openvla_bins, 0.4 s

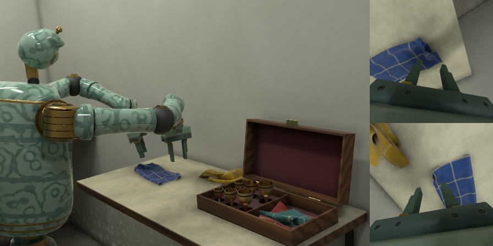R -24 136 1787, 11 97 21, -90 18 -39, 44. L -177 124 1910, 27 90 35, 7 -38 92, 42. Base. Camera 586, -8 -97 -21

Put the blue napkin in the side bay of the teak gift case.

125 129 134 121 73 116 103 125 132 117 124 108 114 105 128 128 128
